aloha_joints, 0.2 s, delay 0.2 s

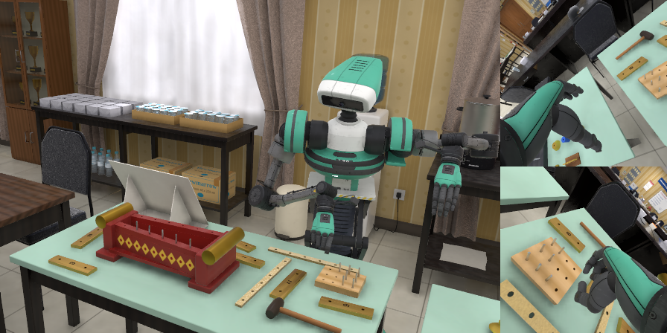R joints 24 22 -48 125 -3 -92 50, 425 -35 98, 6 1 -100, 100 2 6, 7, tips 18 31 106, 18 63 108, 7 43 74, -10 40 66, -21 39 59. L joints 59 92 -34 128 86 -68 25, 437 301 320, 0 1 -100, -97 24 0, 96, tips 15 12 123, 21 -106 124, 4 -106 125, -13 -107 122, -28 -104 102. Torso joints 229. Base. Camera 1902 -36 867, -94 -18 -30, -20 98 4
[1.029, 1.610, -0.599, 2.240, 1.505, -1.195, 0.439, 1.00, 0.015, 0.012, 0.123, 0.021, -0.106, 0.124, 0.004, -0.106, 0.125, -0.013, -0.107, 0.122, -0.028, -0.104, 0.102, 0.418, 0.390, -0.831, 2.190, -0.058, -1.609, 0.880, 0.07, 0.018, 0.031, 0.106, 0.018, 0.063, 0.108, 0.007, 0.043, 0.074, -0.010, 0.040, 0.066, -0.021, 0.039, 0.059, 0.229, 0.000, 0.000, 0.000]

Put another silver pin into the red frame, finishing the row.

[1.028, 1.609, -0.601, 2.240, 1.504, -1.193, 0.439, 1.00, 0.015, 0.012, 0.123, 0.021, -0.106, 0.124, 0.004, -0.106, 0.125, -0.013, -0.107, 0.122, -0.028, -0.104, 0.102, 0.427, 0.298, -0.921, 2.078, -0.131, -1.566, 0.921, 0.07, 0.018, 0.031, 0.106, 0.018, 0.063, 0.108, 0.007, 0.043, 0.075, -0.010, 0.040, 0.066, -0.021, 0.039, 0.059, 0.230, 0.000, 0.000, 0.000]
